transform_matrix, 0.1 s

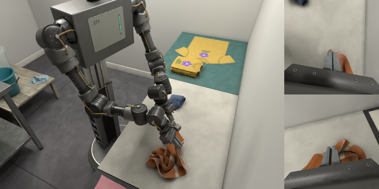R 632 -60 930, 59 18 -79, 29 -96 0, 5. L 499 61 927, 36 21 -91, 93 -12 34, 2. Base. Camera 880 -580 1772, -51 54 -67, 75 66 -3
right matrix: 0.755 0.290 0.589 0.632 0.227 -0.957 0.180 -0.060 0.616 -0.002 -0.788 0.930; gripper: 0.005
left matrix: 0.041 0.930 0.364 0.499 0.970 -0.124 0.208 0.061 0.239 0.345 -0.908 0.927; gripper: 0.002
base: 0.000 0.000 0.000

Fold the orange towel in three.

right matrix: 0.756 0.291 0.586 0.635 0.227 -0.957 0.183 -0.061 0.614 -0.005 -0.790 0.927; gripper: 0.003
left matrix: 0.042 0.931 0.362 0.502 0.970 -0.125 0.209 0.060 0.240 0.342 -0.909 0.925; gripper: 0.000
base: -0.044 -0.001 0.039
